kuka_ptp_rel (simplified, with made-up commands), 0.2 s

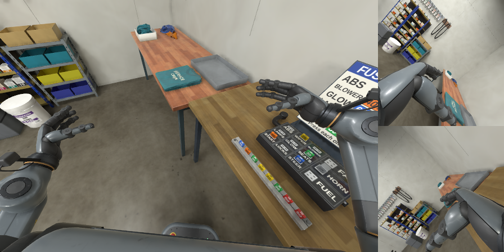R joints -6 39 19 120 -77 55 -139, 471 -195 338, 8 99 -10, 100 -8 -5, 96, tips 17 -13 122, 29 106 124, 6 107 125, -18 107 121. L joints -52 27 26 135 -76 4 -154, 404 387 263, 87 -49 -3, -49 -87 -2, 96, tips 17 13 122, 29 -106 123, 6 -107 125, -18 -107 121. Torso joints 691. Base. Camera 129 6 582, 65 5 -76, 8 -100 0

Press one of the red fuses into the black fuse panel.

R: PTP_REL {A1 -0.30, A2 -0.07, A3 0.28, A4 0.35, A5 0.11, A6 0.06, A7 0.00}
L: PTP_REL {A1 0.08, A2 -1.15, A3 0.20, A4 0.26, A5 0.05, A6 0.88, A7 -0.64}
SET_base({forward 39.7, left 0.0, turn_left -0.04})
